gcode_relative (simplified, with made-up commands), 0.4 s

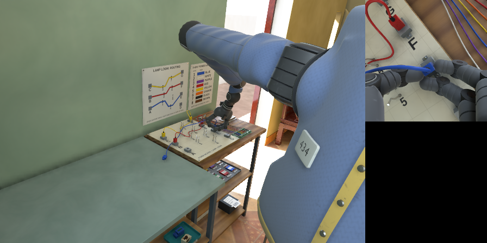R 55 -1096 43, 25 -36 -90, -97 -3 -25, 2, tips 0 -14 159, 15 20 161, -15 0 157. Base. Camera 399 287 684, -10 -91 -40, -100 9 5

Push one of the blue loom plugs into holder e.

G91 G1 X-0.9 Y1.2 Z-0.1 A7.4 B2.5 C0.4 S0.0
